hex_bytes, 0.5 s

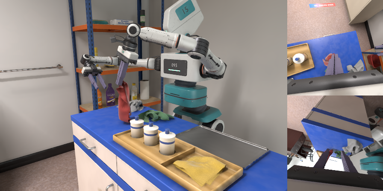R -282 266 1332, 49 64 -59, 72 8 69, 50. L -123 181 1015, -31 94 12, -49 -27 83, 2. Base. Camera 404, 0 24 97, 100 1 0

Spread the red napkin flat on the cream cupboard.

78180C88E7F372C8389637758C46707FE7743FCF64800800800
